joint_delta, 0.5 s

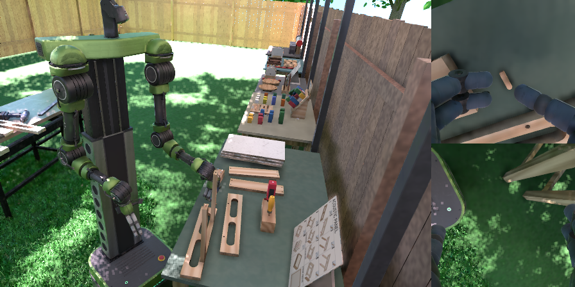R joints -11 -23 107 18 -101 23, 313 -135 830, 33 10 -94, 92 -27 29, 126, tips 0 -75 146, 12 74 147, -12 74 147. L joints 5 -5 90 -40 -87 -85, 411 319 822, 0 0 -100, -11 99 0, 21, tips 0 20 130, 12 -18 131, -12 -18 131. Torso joints 752. Base. Camera 1295 -676 1867, -59 66 -46, 73 69 6

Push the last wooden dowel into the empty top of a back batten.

L500507459498527522501t500500500i500500500m500500500 B500500500
